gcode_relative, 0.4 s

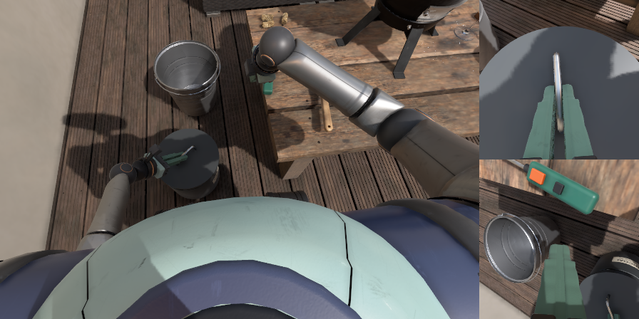R 543 -111 488, 47 7 -88, -87 -10 -48, 0. L 425 156 254, 44 -58 -68, -79 -61 0, 7. Camera 96 -8 1005, 36 -5 -93, -14 -99 0

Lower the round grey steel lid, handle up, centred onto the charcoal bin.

T1 G91 G1 X39.5 Y-59.5 Z11.9 A0.3 B-7.8 C-6.7 S0.5
T2 G91 G1 X0.3 Y5.2 Z-6.7 A0.0 B0.0 C0.7 S0.0
